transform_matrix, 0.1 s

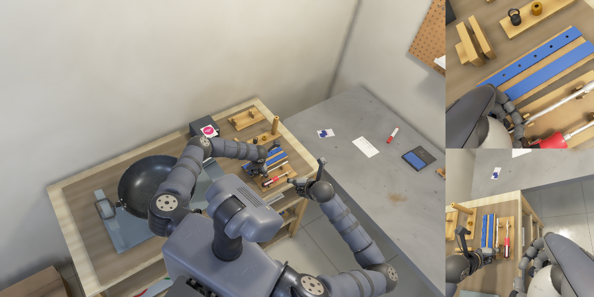R 515 -1 302, 5 86 -51, 67 -41 -63, 4, tips 17 33 106, 18 61 108, 6 43 74, -10 40 66, -21 39 60. L 647 155 42, -2 -50 -86, -40 -79 47, 0, tips 18 -39 105, 19 -53 107, 7 -44 67, -10 -40 60, -21 -40 54. Base. Camera -293 -186 1478, 53 32 -78, 54 -84 2
right matrix: 0.745 0.665 0.049 0.515 0.307 -0.407 0.860 -0.001 0.593 -0.626 -0.508 0.302; gripper: 0.004; thumb: 0.017 0.033 0.106; index: 0.018 0.061 0.108; middle: 0.006 0.043 0.074; ring: -0.010 0.040 0.066; little: -0.021 0.039 0.060
left matrix: 0.917 -0.399 -0.023 0.647 -0.355 -0.788 -0.503 0.155 0.182 0.469 -0.864 0.042; gripper: 0.000; thumb: 0.018 -0.039 0.105; index: 0.019 -0.053 0.107; middle: 0.007 -0.044 0.067; ring: -0.010 -0.040 0.060; little: -0.021 -0.040 0.054
base: 0.000 0.000 0.000

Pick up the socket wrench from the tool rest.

right matrix: 0.745 0.665 0.049 0.515 0.307 -0.408 0.860 -0.001 0.592 -0.626 -0.508 0.302; thumb: 0.017 0.033 0.107
left matrix: 0.917 -0.399 -0.023 0.647 -0.355 -0.788 -0.503 0.155 0.182 0.469 -0.864 0.043; gripper: 0.001; thumb: 0.023 -0.066 0.083; index: 0.027 -0.026 0.083; middle: 0.007 -0.044 0.064; ring: -0.010 -0.041 0.057; little: -0.021 -0.041 0.052
